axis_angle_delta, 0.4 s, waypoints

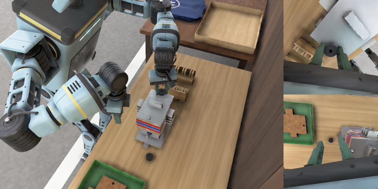R 422 -285 272, 0 -1 -100, -28 96 0, 37. L 506 -46 189, 0 0 -100, -87 -49 0, 31. Base. Camera 714 -720 1005, -27 59 -77, 92 39 -2

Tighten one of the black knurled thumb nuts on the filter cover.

right position: 0.0 0.0 0.0
left position: 0.0 0.0 0.1; rotation: 0.00 0.00 1.00 41.9; gripper: 4.3
base: 0.0 0.0 0.0
